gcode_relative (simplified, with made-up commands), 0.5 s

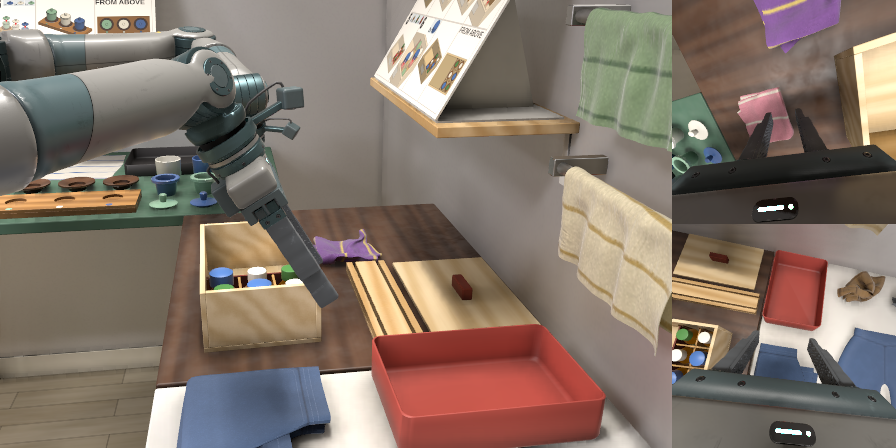R 594 -398 191, 50 0 -87, 0 -100 0, 90. L 556 162 68, 2 20 -98, -16 -97 -20, 42. Base. Camera 476 -1122 532, 18 92 -35, 98 -19 0

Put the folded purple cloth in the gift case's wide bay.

T2 G91 G1 X25.3 Y-13.7 Z13.8 A-3.4 B1.0 C-16.4 S45.3
